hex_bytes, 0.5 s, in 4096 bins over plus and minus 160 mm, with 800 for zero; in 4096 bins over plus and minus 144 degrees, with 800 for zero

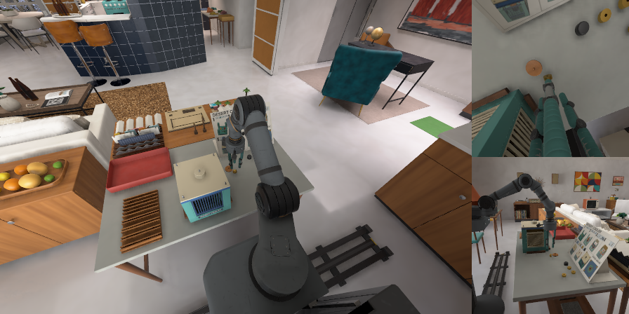R -4 778 646, 0 100 -1, 77 1 63, 40. Base. Camera 874, 0 74 67, 100 0 0

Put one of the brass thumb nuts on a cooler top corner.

80080C9E57FC8017F19F4800800800
